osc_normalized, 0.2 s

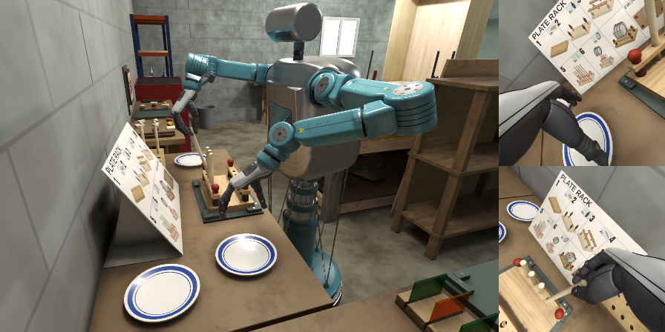R 485 45 239, -30 11 -95, 94 23 -27, 3, tips 15 38 124, 24 56 125, 6 56 125. L 401 369 105, 0 0 -100, -100 0 0, 96, tips 15 12 123, 21 -106 124, 4 -106 125. Base. Camera 605 1008 516, -30 -87 -39, -95 32 1

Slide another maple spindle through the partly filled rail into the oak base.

[0.013, 0.004, -0.017, 0.000, 0.000, 0.000, 1.00, 0.000, 0.000, 0.000, 0.000, 0.000, 0.000, 0.000, 0.000, 0.000, 0.000, 0.000, 0.000, 0.000, 0.000, 0.000, -1.00, 0.000, 0.000, 0.000, 0.000, 0.000, 0.000, 0.000, 0.000, 0.000, 0.000, 0.000, 0.000]
